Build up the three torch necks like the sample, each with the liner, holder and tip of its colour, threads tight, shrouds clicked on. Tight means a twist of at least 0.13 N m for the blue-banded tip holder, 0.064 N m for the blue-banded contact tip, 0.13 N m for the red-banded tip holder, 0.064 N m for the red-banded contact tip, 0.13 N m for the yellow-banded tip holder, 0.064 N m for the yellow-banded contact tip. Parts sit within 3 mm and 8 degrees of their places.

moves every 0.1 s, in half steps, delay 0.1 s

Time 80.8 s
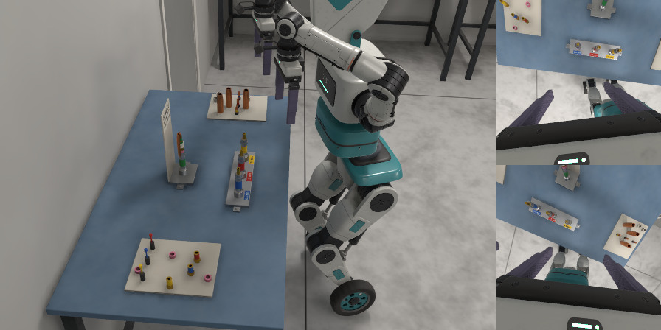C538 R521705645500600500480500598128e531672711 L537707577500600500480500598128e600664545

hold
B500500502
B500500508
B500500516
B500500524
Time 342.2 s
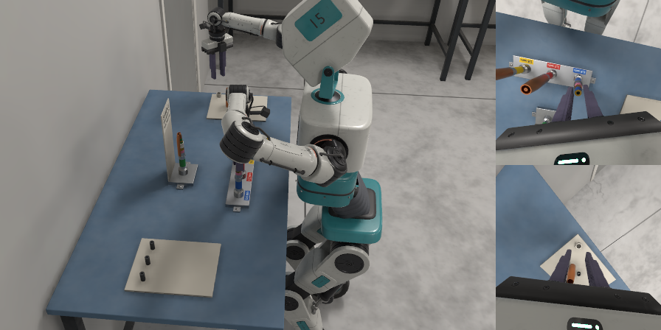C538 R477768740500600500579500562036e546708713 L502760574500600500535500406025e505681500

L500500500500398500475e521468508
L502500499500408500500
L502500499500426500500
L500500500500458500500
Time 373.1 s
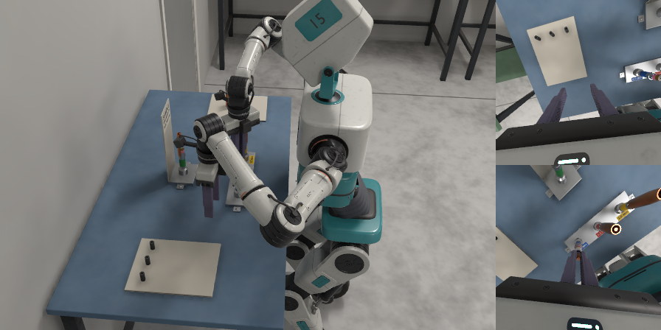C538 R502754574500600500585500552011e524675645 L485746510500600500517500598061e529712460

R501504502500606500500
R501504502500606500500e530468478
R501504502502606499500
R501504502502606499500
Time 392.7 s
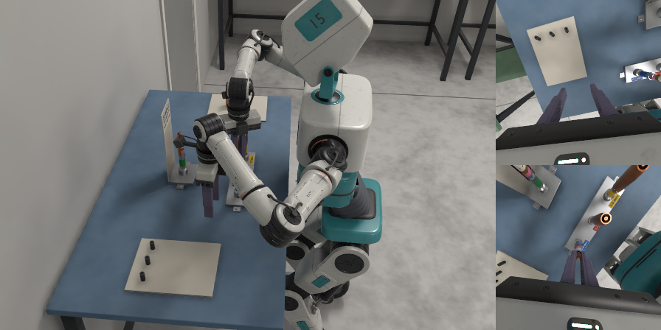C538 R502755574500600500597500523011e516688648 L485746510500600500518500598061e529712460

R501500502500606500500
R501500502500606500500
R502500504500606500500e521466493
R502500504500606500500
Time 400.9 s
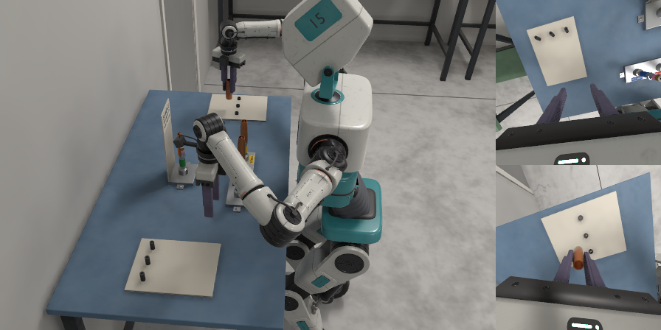C538 R489768712499600501588501452026e565705720 L485746510500600500518500598061e529712460

R507446405499462498500e485470487
R508454400499464498500e482468484
R509460399497464499500e477470482
R510464397497462499500e474474481
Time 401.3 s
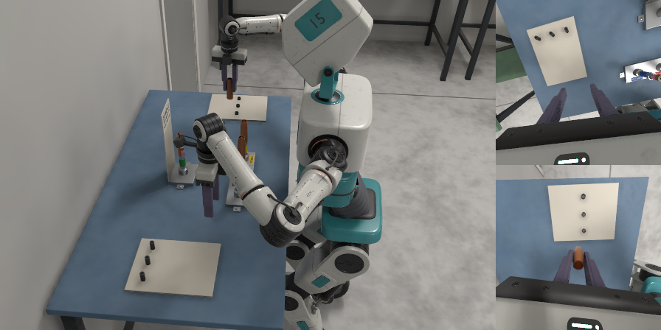C538 R491756690500600501598500479026e561699717 L485746510500600500518500598061e529712460

R510468395500462500500e469470475
R509468393500464500500e465468470
R509468393497464499500e463466466
R508470396497464499500
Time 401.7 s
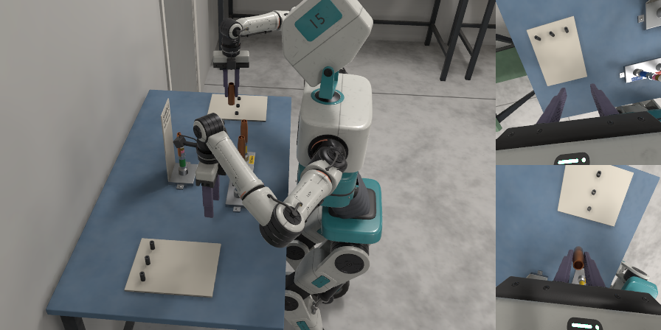C538 R494749667500600501600500508026e555692712 L485746510500600500518500598061e529712460

R508468396498464501500
R510468395498462501500
R510468395499462498500e457466443
R508468396499464498500e456466436
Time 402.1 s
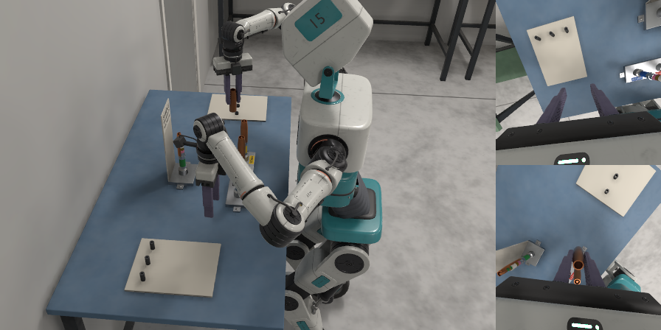C538 R496742643500600500593500537026e545685702 L485746510500600500518500598061e529712460

R507468394498464501500e460470435
R510470395498464501500e462474430
R510468395498464501500e464476424
R510468395498462501500e467478421
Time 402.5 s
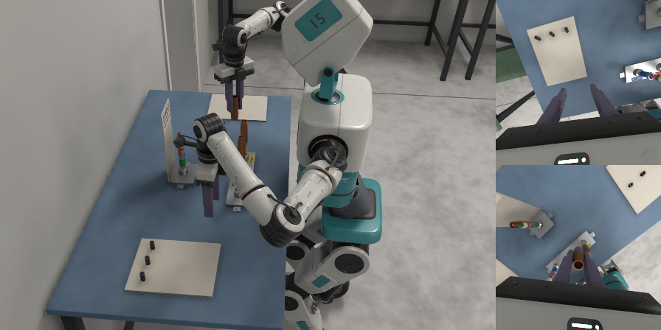C538 R498735620500600501579500561026e536678686 L485746510500600500518500598061e529712460

R508470396500462500500e469482415
R510470395500464500500e471486412
R509476393498464501500e477490410
R509488393498462501500e480496408
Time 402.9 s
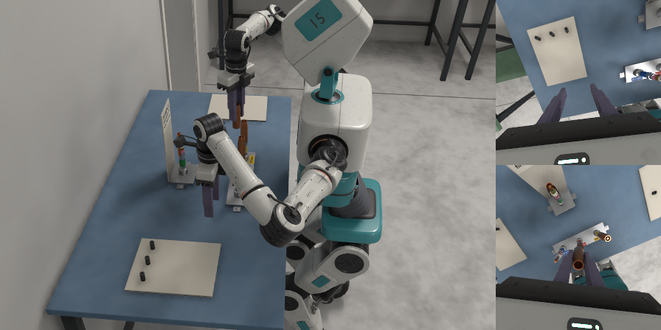C538 R500728596500600501559499581026e529674667 L485746510500600500518500598061e529712460

R508508402498464501500e482508416
R506528416498464501500e482516431
R502538446498464501500
R502538475498468501500
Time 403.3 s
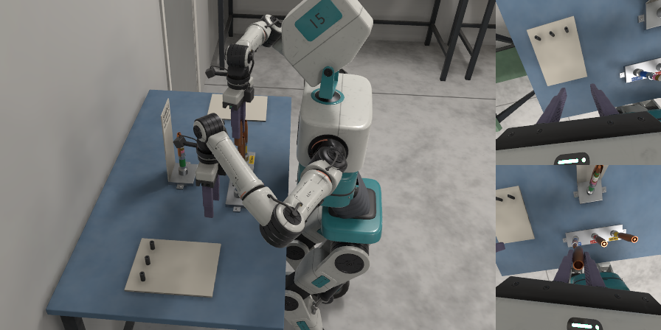C538 R502731576500600501533499594026e525675648 L485746510500600500517500598061e529712460

R502528495498476501500
R500514500500486500500
R498506501500494500500
hold
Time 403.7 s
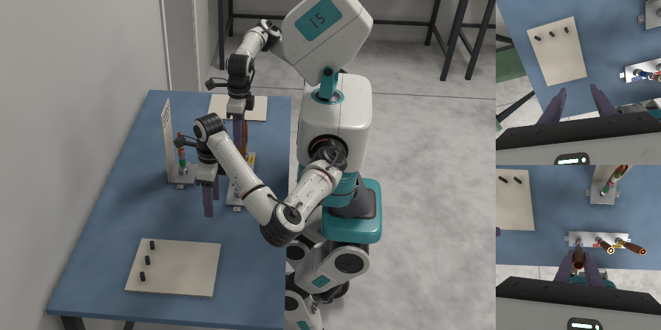C538 R502737574500600500518500598026e522678646 L485746510500600500518500598061e529712460

hold
hold
R501514502
R501528502
R500538500
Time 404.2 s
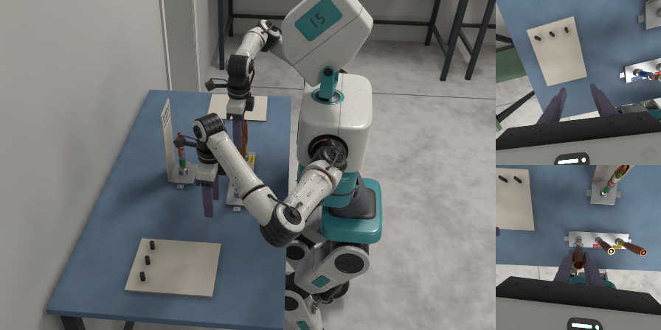C538 R502738574500600500518500598026e521679647 L485746510500600500518500598061e529712460

R500540500
R500532500
R500522500
hold
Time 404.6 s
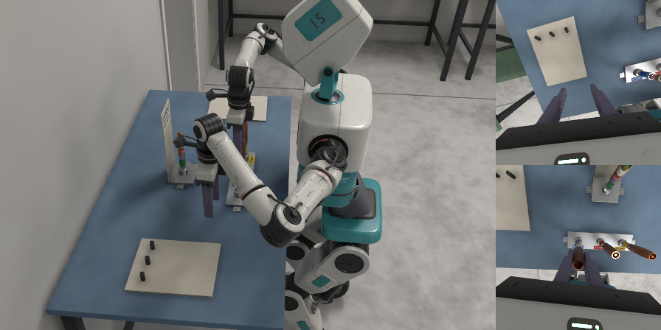C538 R502746574500600500518500598026e519682648 L485746510500600500518500598061e529712460

hold
hold
R500502500
R500506500
R500510500
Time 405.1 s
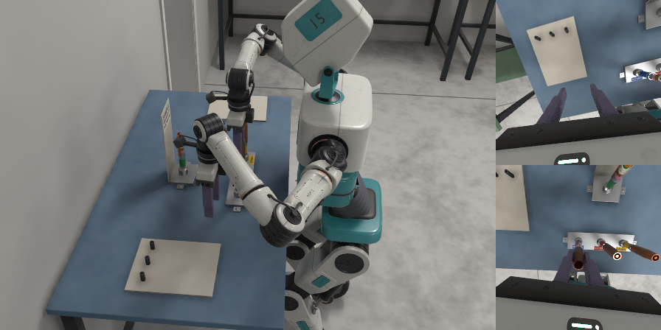C538 R502748574500600500518500598026e519683648 L485746510500600500518500598061e529712460

R501512502
R501512502
R500510500
R500510500
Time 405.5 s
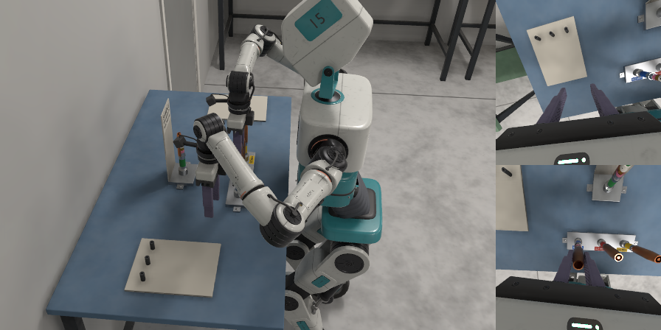C538 R502750575500600500518500598026e518684648 L485746510500600500518500598061e529712460

R500510500
R500510500
R500510500
R500510500
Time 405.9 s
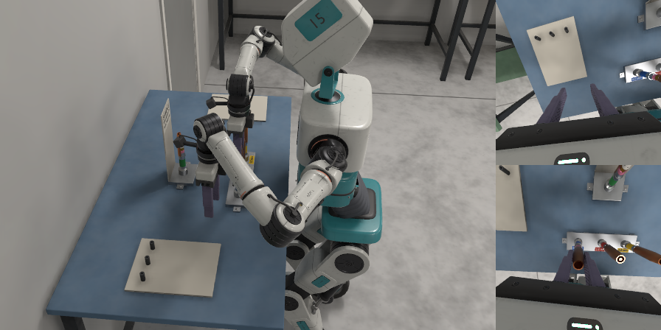C538 R502753574500600500518500598026e518685648 L485746510500600500518500598061e529712460

R500510500
R500512500e501498497
R500512500
R500510500
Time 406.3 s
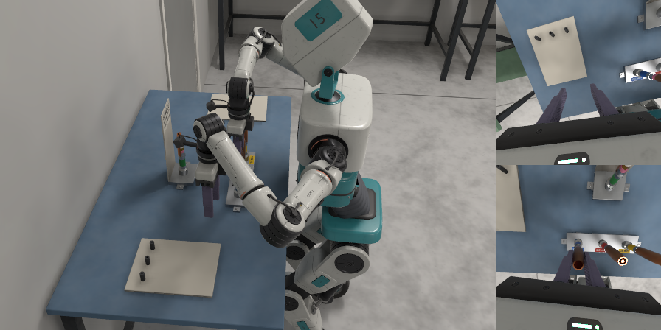C538 R502755574500600500518500598026e518685648 L485746510500600500518500598061e529712460

R500510500
R500510500
R500510500
R500510500
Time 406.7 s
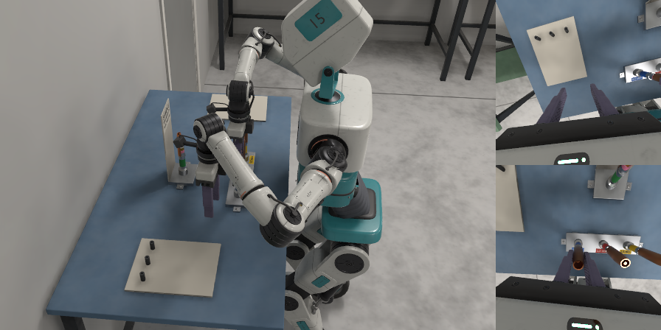C538 R502758574500600500518500598026e517686648 L485746510500600500518500598061e529712460

R500510500
R500514500
R500500500
hold
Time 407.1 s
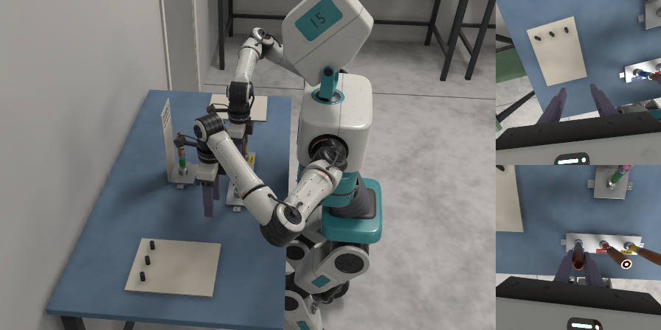C538 R502759574500600499518501598026e517687648 L485746511500600500518500598061e529712460

hold
hold
hold
hold
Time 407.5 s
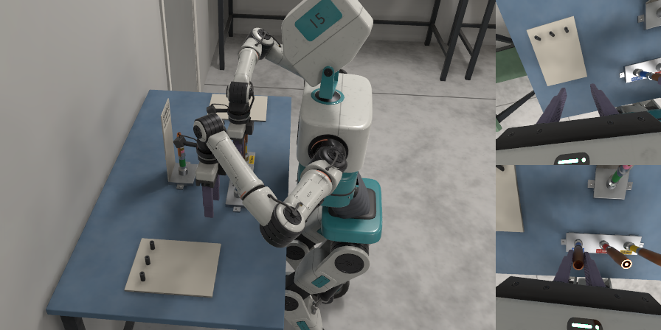C538 R502758574500600500518500598026e517687648 L485746510500600500518500598061e529712460

hold
R500502500
hold
hold
R500504500
R500506500
hold
hold
R500500500
R500496500
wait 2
R500500500
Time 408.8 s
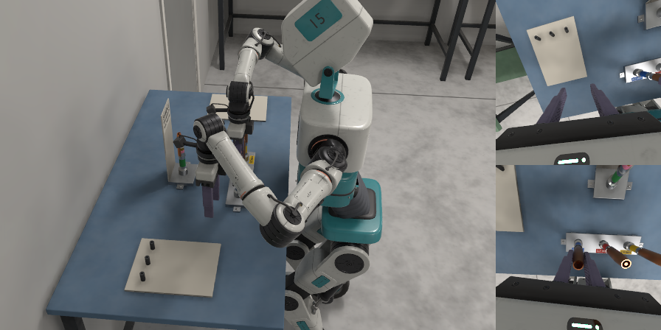C538 R502758574500600500518500598026e517687648 L485746510500600500517500598061e529712460

R500502500
R500506500
R500506500
hold
hold
